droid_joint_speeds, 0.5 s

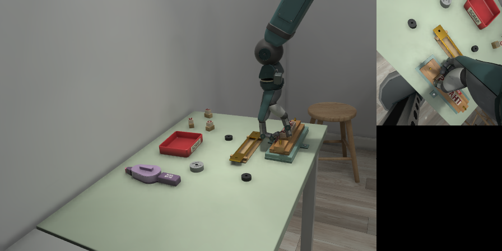R joints 74 38 112 36 -8, 174 -372 59, -26 63 -73, 30 -67 -68, 11, tips 17 48 121, 23 73 100, 5 75 105. Torso joints 652. Base. Camera 960 69 473, -62 -68 -39, -71 70 -10

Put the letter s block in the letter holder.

[-0.01, -0.07, 0.14, -0.26, -0.01, 1.00, -0.001, -0.013, 0.006, 0.000, 0.000, 0.000, 0.000, 0.000, 0.000, 0.000, 0.000, 0.000, 0.000]
